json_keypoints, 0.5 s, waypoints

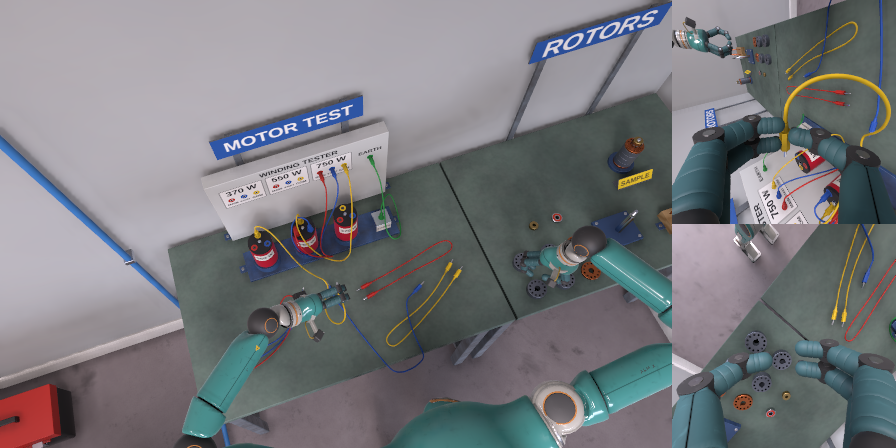R 398 -383 192, 8 20 -98, 69 70 20, 22, tips 0 -20 130, 12 19 130, -12 19 131. L 485 125 262, 19 -83 -52, 10 54 -83, 4, tips 0 12 130, 12 -7 130, -12 -10 132. Base. Camera 80 200 1548, 42 -8 -90, -30 -95 -5
{"right": {"points": [388.0, -407.3, 309.1, 383.6, -397.8, 187.7, 412.4, -368.7, 196.2], "thumb": [0.0, -20.1, 129.5], "index": [11.5, 18.8, 130.4], "middle": [-11.5, 18.8, 130.5]}, "left": {"points": [462.4, 224.4, 324.1, 486.3, 131.1, 251.6, 484.0, 118.1, 271.4], "thumb": [0.0, 12.4, 130.2], "index": [11.5, -7.5, 130.1], "middle": [-11.5, -9.5, 131.7]}, "base": [0.0, 0.0, 0.000]}

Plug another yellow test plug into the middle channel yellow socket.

{"right": {"points": [388.0, -407.3, 309.1, 383.5, -397.9, 187.7, 412.6, -368.5, 196.3], "thumb": [0.0, -20.5, 129.6], "index": [11.5, 19.0, 130.3], "middle": [-11.5, 19.2, 130.4]}, "left": {"points": [466.0, 219.9, 328.2, 489.6, 122.9, 260.9, 489.4, 112.9, 278.2], "thumb": [0.0, -4.7, 118.1], "index": [11.5, 4.5, 123.0], "middle": [-11.5, 7.3, 121.6]}, "base": [0.4, 0.0, 0.000]}
